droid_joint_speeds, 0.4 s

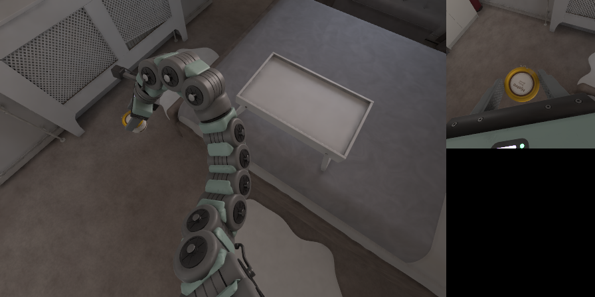R joints -22 16 28 22 -89 37 -41, 667 203 140, 11 63 -77, 98 -18 0, 71. Torso joints 315. Base. Camera 274 -15 677, 35 -9 -93, -26 -97 0

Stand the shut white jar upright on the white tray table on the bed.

[0.00, 0.00, 0.00, 0.00, 0.00, 0.00, 0.00, 0.47, 0.000, -0.127, -0.156, -0.502]
